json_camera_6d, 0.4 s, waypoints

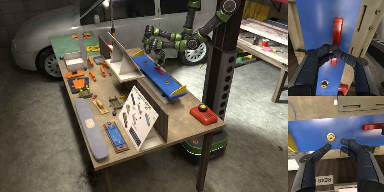R 31 -414 2329, 6 86 52, 43 44 -79, 23, tips 0 -21 145, 12 19 147, -12 19 146. L 138 -258 2229, -6 85 53, 91 -18 38, 0, tips 0 2 136, 12 -3 141, -12 -3 140. Base. Camera 1154, -1 -84 -54
{"right": {"position": [0.031, -0.414, 2.329], "rotation": [0.901, -0.267, 0.341, 0.429, 0.444, -0.786], "gripper": 0.023, "thumb": [0.000, -0.021, 0.145], "index": [0.012, 0.019, 0.147], "middle": [-0.012, 0.019, 0.146]}, "left": {"position": [0.138, -0.258, 2.229], "rotation": [-0.419, -0.502, 0.757, 0.906, -0.180, 0.383], "gripper": 0.000, "thumb": [0.000, 0.002, 0.136], "index": [0.012, -0.003, 0.141], "middle": [-0.012, -0.003, 0.140]}, "base": [0.000, 0.000, 0.000]}

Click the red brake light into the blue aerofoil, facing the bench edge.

{"right": {"position": [0.030, -0.414, 2.330], "rotation": [0.901, -0.267, 0.341, 0.429, 0.444, -0.787], "gripper": 0.023, "thumb": [0.000, -0.020, 0.145], "index": [0.012, 0.019, 0.147], "middle": [-0.012, 0.019, 0.146]}, "left": {"position": [0.143, -0.259, 2.232], "rotation": [-0.413, -0.496, 0.764, 0.911, -0.206, 0.359], "gripper": 0.012, "thumb": [0.000, 0.016, 0.146], "index": [0.012, -0.014, 0.147], "middle": [-0.012, -0.014, 0.146]}, "base": [0.000, 0.000, 0.000]}
